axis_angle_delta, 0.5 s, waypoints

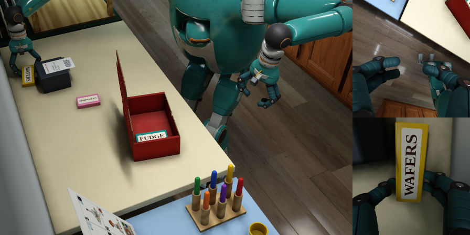R 594 -509 18, 10 11 -99, 87 -49 4, 45, tips 0 -34 145, 12 29 146, -12 26 146. L 385 419 211, 6 -14 -99, 0 -99 14, 36, tips 0 27 130, 12 -26 131, -12 -26 130. Base. Camera 1317 847 1039, -58 -46 -67, -62 78 1

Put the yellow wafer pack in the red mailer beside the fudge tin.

right position: -0.8 0.3 9.2; rotation: 0.55 0.79 -0.27 0.4; gripper: 3.0; thumb: 0.0 0.9 -0.2; index: 0.0 -0.7 -0.1; middle: 0.0 -0.6 -0.2
left gripper: 3.6; thumb: 0.0 0.0 0.0; index: 0.0 0.0 0.0; middle: 0.0 0.0 0.1
base: 0.0 0.0 0.0
